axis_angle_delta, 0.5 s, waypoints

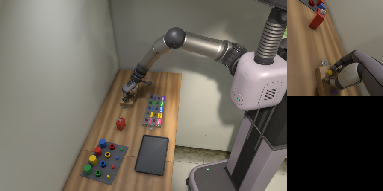R 553 -331 41, 4 1 -100, 96 26 4, 9, tips 13 24 104, 13 55 105, 5 36 62, -8 34 55. Base. Camera 611 619 889, -11 -74 -66, -98 20 -6

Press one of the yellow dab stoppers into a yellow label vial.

position: 0.0 0.0 -0.1; gripper: 0.3; thumb: 0.0 0.4 0.0; index: 0.1 -0.4 0.0; middle: 0.0 0.0 0.0; ring: 0.0 0.0 0.0
base: 0.0 0.0 0.0
